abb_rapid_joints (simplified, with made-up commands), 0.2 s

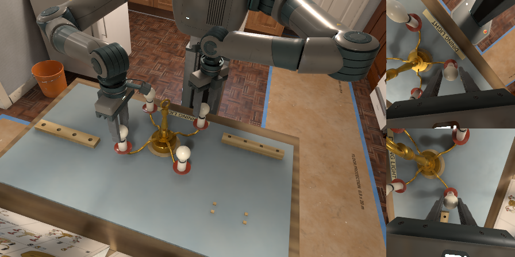R joints 76 24 -72 91 -103 102 154, 646 -102 134, 0 -1 -100, 100 0 0, 42. L joints 95 32 -101 130 -92 81 155, 444 108 137, 0 0 -100, -84 54 0, 54. Torso joints 788. Base. Camera 1111 212 757, -67 -13 -73, -30 95 10
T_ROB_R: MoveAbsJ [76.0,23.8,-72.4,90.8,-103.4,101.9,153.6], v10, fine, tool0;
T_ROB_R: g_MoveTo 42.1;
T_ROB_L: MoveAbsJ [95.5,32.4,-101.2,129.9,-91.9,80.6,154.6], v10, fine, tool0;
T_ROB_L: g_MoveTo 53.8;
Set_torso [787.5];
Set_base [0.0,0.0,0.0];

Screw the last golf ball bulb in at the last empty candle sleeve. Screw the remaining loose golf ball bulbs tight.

T_ROB_R: MoveAbsJ [76.2,23.7,-72.5,90.6,-103.2,101.9,151.5], v10, fine, tool0;
T_ROB_R: g_MoveTo 54.1;
T_ROB_L: MoveAbsJ [96.4,32.3,-102.1,130.1,-92.0,79.8,132.0], v20, fine, tool0;
T_ROB_L: g_MoveTo 34.8;
Set_torso [785.7];
Set_base [0.1,0.0,0.0];
